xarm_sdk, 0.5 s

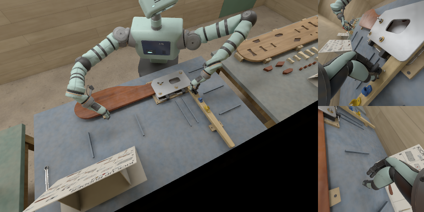R 605 -238 110, 0 0 -100, 40 92 0, 17, tips 13 24 105, 17 54 106, 3 55 105. L 353 270 68, 13 6 -99, -47 88 -1, 7, tips 13 -28 105, 17 -48 106, 4 -48 106. Base. Camera 958 120 845, -51 -7 -85, -10 99 -3
right.set_servo_cartesian([604.9, -237.7, 109.7, 179.9, -0.3, 156.6])
right.set_gripper_position(183)
right.move_thumb(12.8, 24.4, 104.5)
right.move_index(17.4, 53.9, 105.6)
right.move_middle(3.1, 54.8, 105.5)
left.set_servo_cartesian([352.8, 269.9, 68.2, -179.6, 8.4, -152.1])
left.set_gripper_position(72)
left.move_thumb(13.3, -28.3, 104.6)
left.move_index(17.4, -47.6, 105.6)
left.move_middle(3.6, -47.8, 105.5)
base.move(0.0, 0.0, 0.0)

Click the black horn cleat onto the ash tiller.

right.set_gripper_position(189)
right.move_thumb(12.9, 24.4, 104.5)
right.move_index(17.3, 53.7, 105.6)
right.move_middle(3.1, 55.1, 105.5)
left.set_servo_cartesian([345.1, 273.8, 62.5, -178.5, 7.8, -155.7])
left.set_gripper_position(0)
left.move_thumb(14.6, -40.5, 100.5)
left.move_index(16.8, -38.9, 102.5)
left.move_middle(3.9, -43.1, 103.5)
base.move(0.1, 0.0, 0.0)
